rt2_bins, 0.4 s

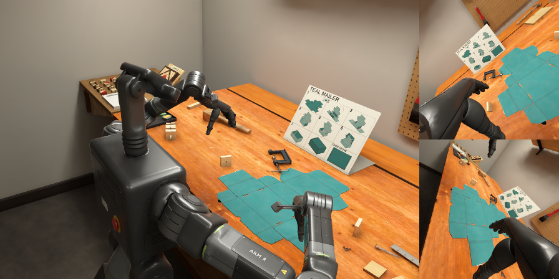R 432 -196 132, 14 13 -98, 56 81 19, 96, tips 15 -12 123, 21 106 124, 4 106 125, -13 107 122, -28 104 102. L 435 253 276, 0 0 -100, -100 0 0, 96, tips 15 12 123, 21 -106 124, 4 -106 125, -13 -107 122, -28 -104 102. Base. Camera -318 -867 934, 47 75 -46, 85 -53 0

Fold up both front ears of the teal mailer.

0 125 128 127 129 132 128 0 128 128 128 128 128 128 128 128 128 128 128 128 128 128 128 128 128 128 128 128 128 0 128 128 128 128 128 128 128 128 128 128 128 128 128 128 128 128 128 128
